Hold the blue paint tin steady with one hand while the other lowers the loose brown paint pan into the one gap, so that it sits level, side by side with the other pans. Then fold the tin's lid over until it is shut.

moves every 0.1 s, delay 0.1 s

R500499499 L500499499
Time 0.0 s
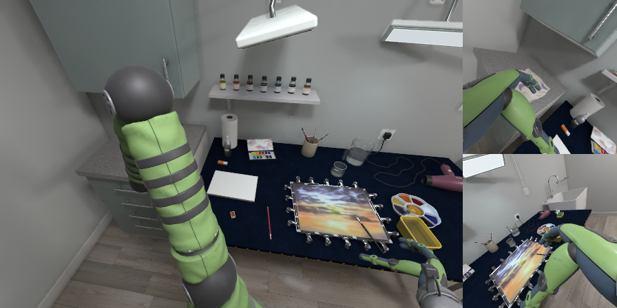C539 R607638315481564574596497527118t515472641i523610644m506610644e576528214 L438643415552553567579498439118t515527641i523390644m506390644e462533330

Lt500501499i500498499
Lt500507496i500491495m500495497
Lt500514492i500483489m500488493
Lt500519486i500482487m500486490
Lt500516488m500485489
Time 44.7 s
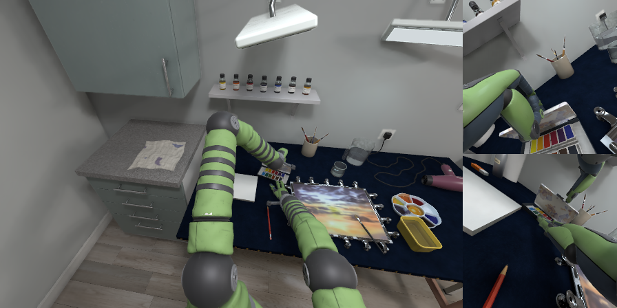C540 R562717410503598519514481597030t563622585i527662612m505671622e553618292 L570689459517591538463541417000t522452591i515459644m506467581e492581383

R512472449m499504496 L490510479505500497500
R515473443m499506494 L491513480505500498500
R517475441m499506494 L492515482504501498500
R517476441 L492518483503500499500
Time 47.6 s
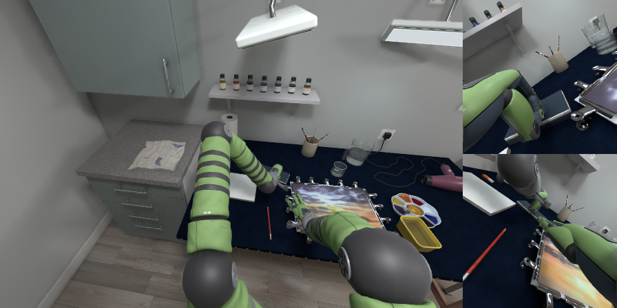C539 R573700373503598518514482597031t563622585i527662612m504674619e554576281 L565703447520586546465551421000t522452591i515458645m506467581e487592388

L494474511491502501500i500500499
L490479516485503502500i500499500
L487488521480504502500i500499500
L485493524478504503500
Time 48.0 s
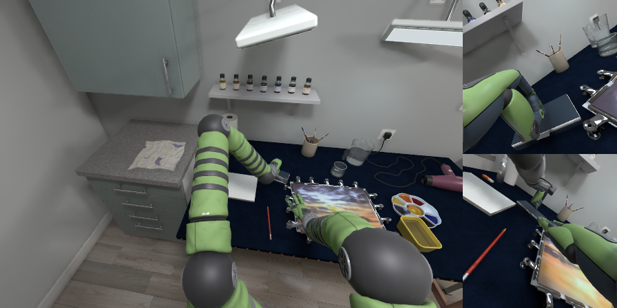C540 R572700373503598518514482597031t563622585i527662612m504674619e554575281 L562697450520591537463542417000t522452591i515459644m506467581e485585385

L485494524477504503500
L486495523477504503500
L487494521479504502500
L490495519481504501500
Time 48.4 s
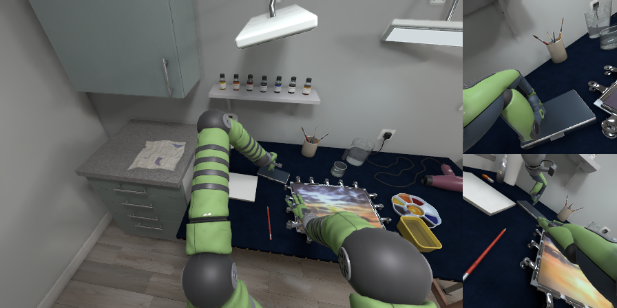C540 R572700373503598518514482597031t563622585i527662612m504674619e554575281 L557697456518598513458519411000t522452591i515459644m506467581e486579382

L492495514486503501500
L495496510490502501500
L497497505
hold
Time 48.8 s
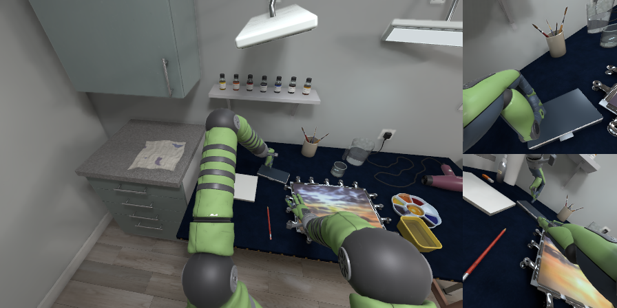C540 R572700373503598518514482597031t563622585i527662612m504674619e554575281 L555696460517598497455505411000t522452591i515458644m506467581e493578382

hold
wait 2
Lt500500503i500496501m500500501
Lt499503520i498480504m500499508
Lt496525546i499458504m499487537
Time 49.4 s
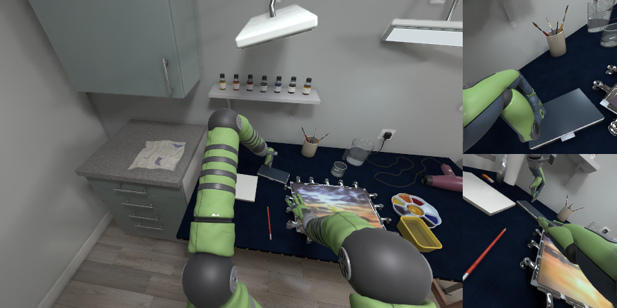C540 R572700373503598518514482597031t563622585i527662612m504674619e554575281 L555696461517598495455504411000t522452591i515458644m506467581e494578382

Lt494562548i505448501m498446558
Lt495568530i507453497m498434550
Li504476497m501446525
Lt499522496i504485496m501476504
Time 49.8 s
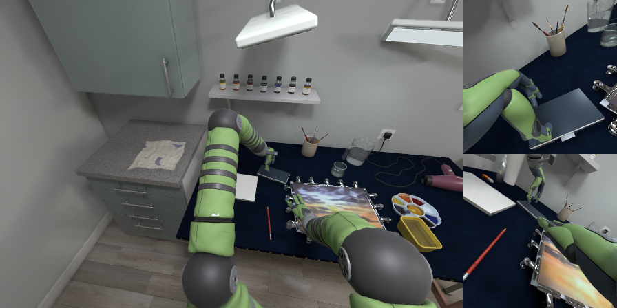C540 R572700373503598518514482597031t563622585i527662612m504674619e554575281 L555696461517598495455504411075t516504645i519405647m505423639e494578382

Lt499508497i503493498m502484500
hold
Lt500502499
hold
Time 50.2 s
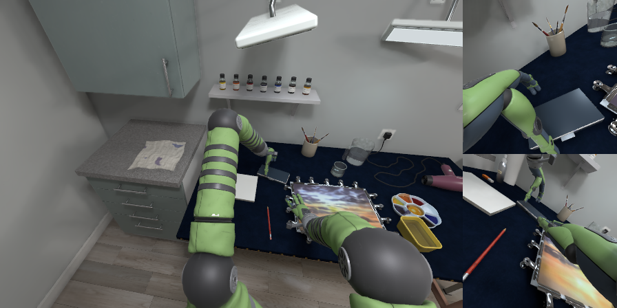C540 R572700373503598518514482597031t563622585i527662612m504674619e554575281 L555696461517598495455504411118t515526641i523390644m506392644e494578382

hold
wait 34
L499501498t500494502i500502500m500502500
L499505498t500493502i500505500m500505500
L499511498
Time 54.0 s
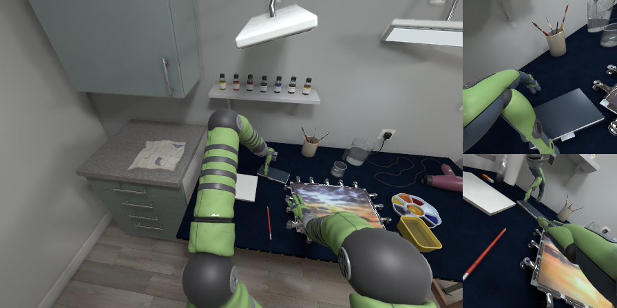C540 R572700373503598518514482597031t563622585i527662612m504674619e554575281 L555696461517598495455504411118t515524642i523391644m506390644e494578382

L499517498i500504500m500505500
L499520498t500498501i500501500m500501500
L499522498t500495501i500503500m500501500
L500518498t499500500i501500500
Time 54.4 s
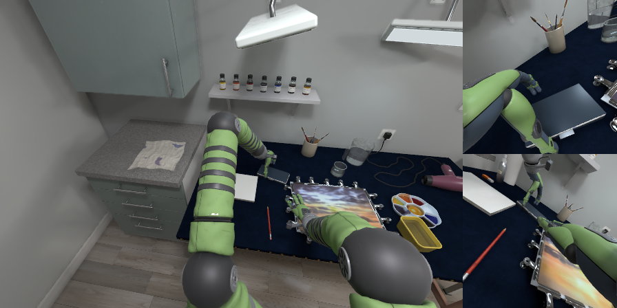C540 R572700373503598518514482597031t563622585i527662612m504674619e554575281 L554702460517598495455503411110t515520643i523395644m506395644e493582383

L500513499t500497501i500502500m500502500
Lt500503499
Lm500502500
L500500498t500503499
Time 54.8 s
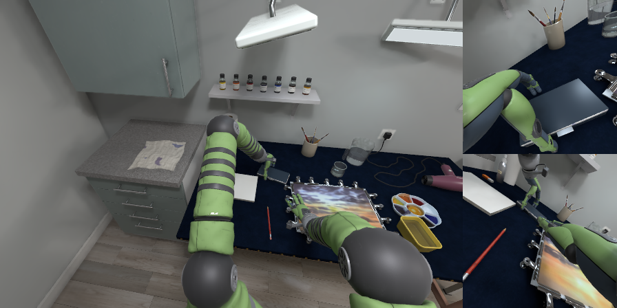C540 R572700373503598518514482597031t563622585i527662612m504674619e554575281 L554706460517598495455503411106t515518643i523397644m506397644e492586385

hold
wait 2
Lt500497500i500502500m500503500
Lt500494503i500508500m500509500
Lt500490502i500512500m500512500
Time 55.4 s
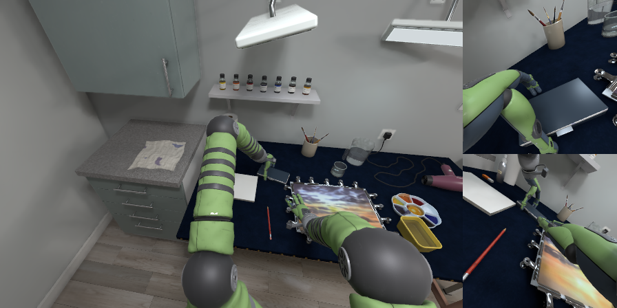C540 R572700373503598518514482597031t563622585i527662612m504674619e554575281 L554706460517598495455504411105t515519643i523398644m506399644e492586385

Lt500490500i500512500m500512500
Lt500494498i500505500m500505500
Lt500497498i500499500m500499500
Lt500500503i500502500m500501500
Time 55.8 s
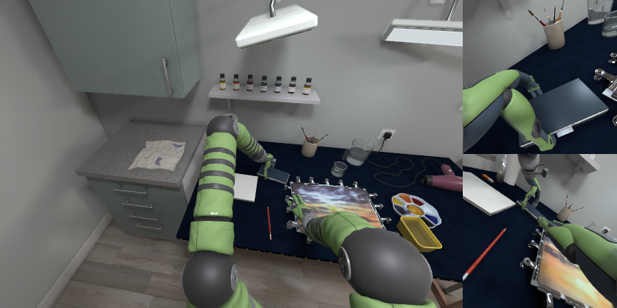C540 R572700373503598518514482597031t563622585i527662612m504674619e554575281 L555707460517598496455504411086t515510644i523409644m506409644e492586385

Lt500497500i500506500m500503500
Lt500489501i500510500m500506500
Lt500489500m500506499
Lt501484501i499511499m500507499
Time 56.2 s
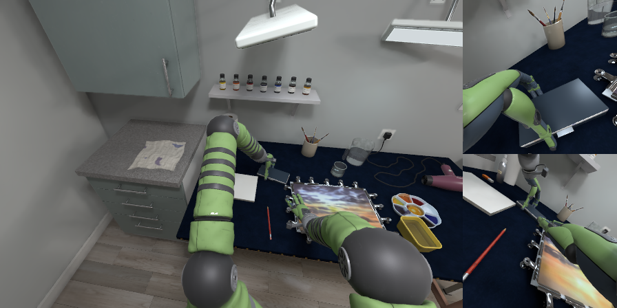C540 R572700373503598518514482597031t563622585i527662612m504674619e554575281 L554706460517598495455503411089t515514643i523410644m506410644e492586385

Lm500507499
L500499500
L499500502t500486503i499512499m500508499
L498500505500498500500
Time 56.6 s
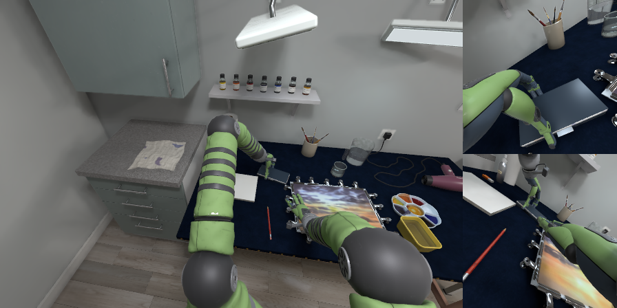C540 R572700373503598518514482597031t563622585i527662612m504674619e554575281 L555706460516598495455503411087t516512642i523410644m506410644e493586385

L496501511501496500500
L494500517501493499500
L492501525502490499500
L490501531502488500500t497485503i500511499
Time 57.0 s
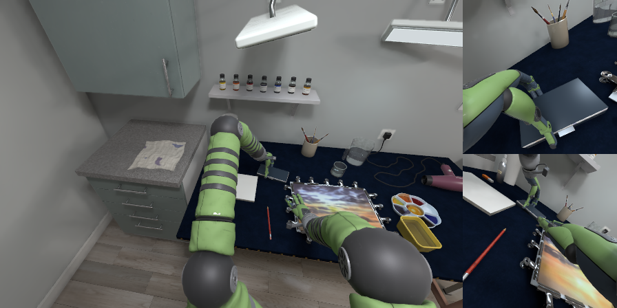C540 R572700373503598518514482597031t563622585i527662612m504674619e554576281 L554706464517598495459502409086t517512642i523411644m506411644e495586385

L488501537502486500500
L487501541502485500500
R500499499 L486501543502484500500
L485501544502484500500
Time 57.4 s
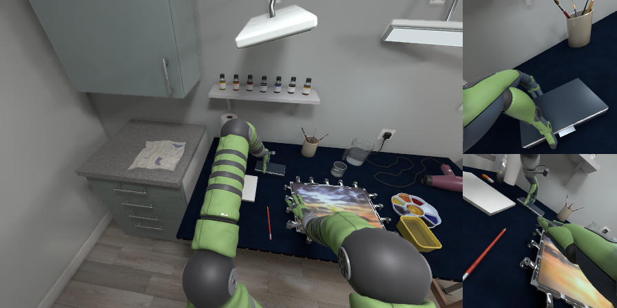C540 R572700373503598518514482597031t563622585i527662612m504674619e554576281 L550706474517598496472501404086t517512642i523411644m506411644e503589385

L485501544502484500500t496484503
L485501544503484500500
L486501543503484501500
L488501540503485501500
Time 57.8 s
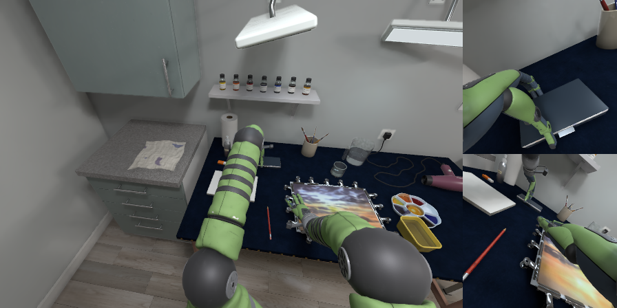C540 R572700373503598518514482597031t563622585i527662612m504674619e554576281 L546706488518598499489501401086t516512642i524411644m506411644e514597386

L490501535503487501500
L492501529503489500500
L494501521503492500500
L495501515
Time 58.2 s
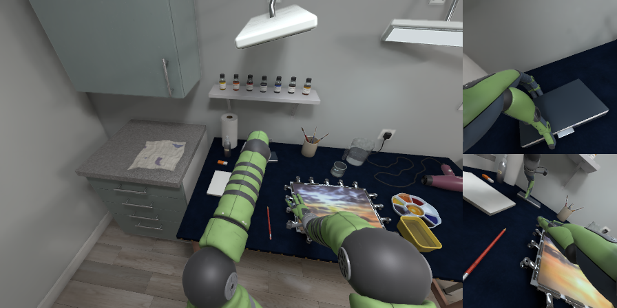C540 R572700373503598518514482597031t563622585i527662612m504674619e554576281 L543706498517599502503501400086t515512642i524411644m506411644e521609386

L497501509502497500500
hold
hold
Lt501484503m500507498
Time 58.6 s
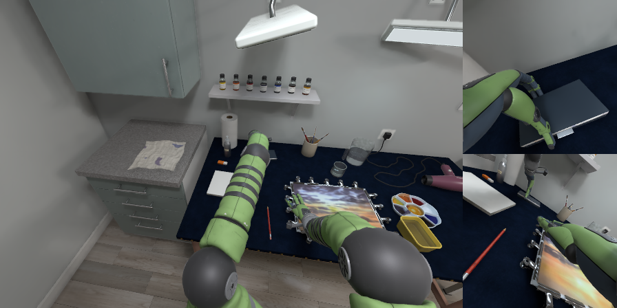C540 R572700373503598518514482597031t563622585i527662612m504674619e554576281 L543706501517598502506501400086t514512642i524411644m506411644e521615386

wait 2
L499500499501500500500t500492506i499505500m500504500
L500499499500500500500t500500501i499500500m500500501
L500498498t500500499i500499500m500499500
L500497498t500501497i500498500m500498500
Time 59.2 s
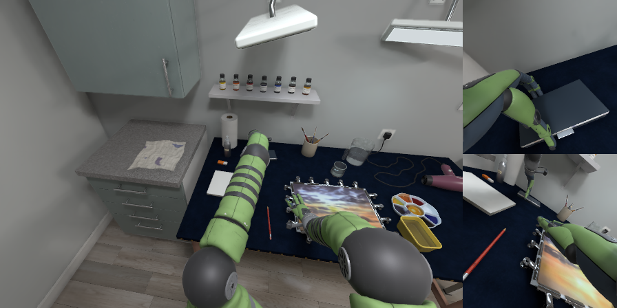C540 R572700373503598518514482597031t563622585i527662612m504674619e554575281 L543706501517598502506501400088t514514645i523411644m506411644e521615386

L500492498t500501501i501497500m500497500
L499485498i500497500m500497500
L498473494t500509499i500491500m500491500
L496463487t501510498i500488500m500489500e508461492
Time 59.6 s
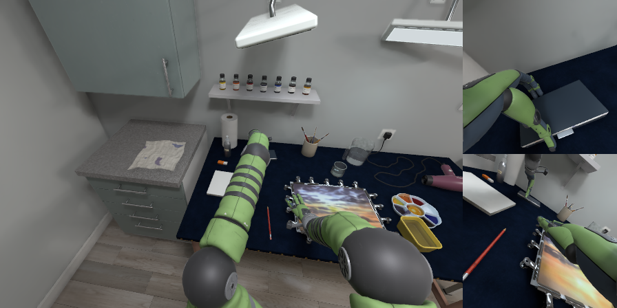C540 R572700373503598518514482597031t563622585i527662612m504674619e554575281 L543704501517598502506501400092t514515643i524408644m507408644e521614386

L493460474t501507499e508442486
L489462460e503429481
L487468452t500499501
L487473449
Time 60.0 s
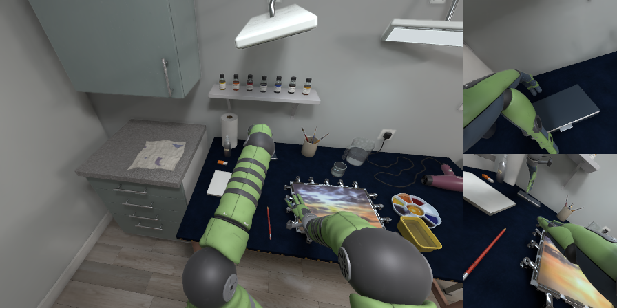C540 R572700373503598518514482597031t563622585i527662612m504674619e554575281 L541694495517598503506501400112t515523642i524396644m507397644e523597382

L489479456t500499500
L492485467t500499500
L495490479
hold
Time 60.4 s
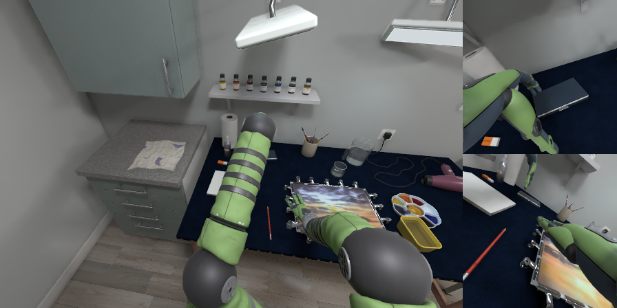C540 R572700373503598518514482597031t563622585i527662612m504674619e554575281 L537687482517598503506502400110t515522643i524396644m507397644e519578376

L499497494
hold
hold
hold
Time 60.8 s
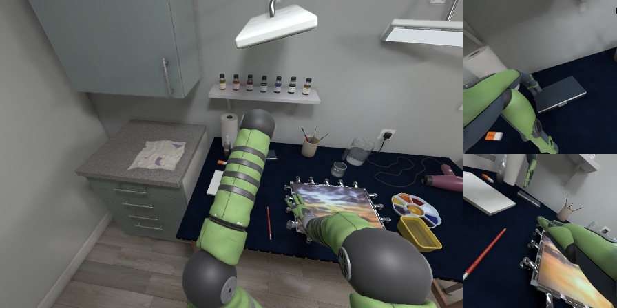C540 R572700373503598518514482597031t563622585i527662612m504674619e554575281 L537686479517598502506501400110t515522643i524396644m507397644e518575375

hold
hold
hold
hold
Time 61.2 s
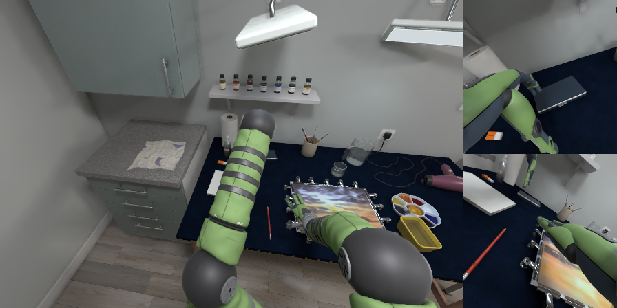C540 R572700373503598518514482597031t563622585i527662612m504674619e554575281 L537686479517598502506501400110t515522643i524396644m507397644e518575375

hold
hold
hold
hold
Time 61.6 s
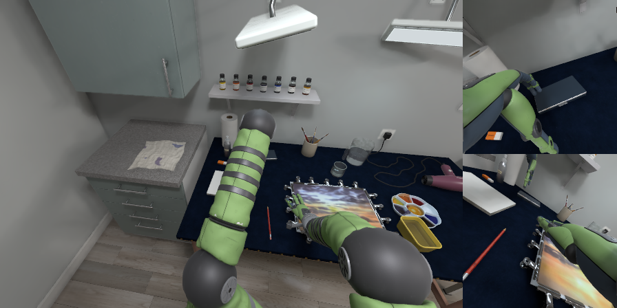C540 R572700373503598518514482597031t563622585i527662612m504674619e554575281 L537686479517598502506501400110t515522643i524396644m507397644e518575375

done
